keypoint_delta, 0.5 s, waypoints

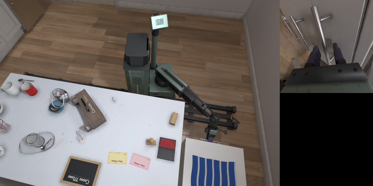R 521 1392 374, -15 69 -71, -14 -73 -67, 38. Base. Camera 1426, -2 86 51, 100 3 0

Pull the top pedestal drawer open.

R498503492496478481507534531
